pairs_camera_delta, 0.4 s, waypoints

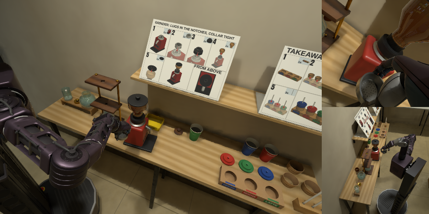R -201 143 872, -10 76 64, 57 -49 66, 54, tips 12 6 105, 20 72 106, 5 72 105, -9 35 47, -18 35 43. Base. Camera 867, 10 -76 -64

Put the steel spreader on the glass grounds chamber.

position x=+0 y=+0 z=+0 grip=-15 thumb thumb_x=+1 thumb_y=+14 thumb_z=-1 index index_x=-1 index_y=-8 index_z=+0 middle middle_x=+0 middle_y=-6 middle_z=+0 ring ring_x=+0 ring_y=+1 ring_z=-1 little little_x=+0 little_y=+0 little_z=+0 | base forward=-57 left=+103 turn_left=+0.0
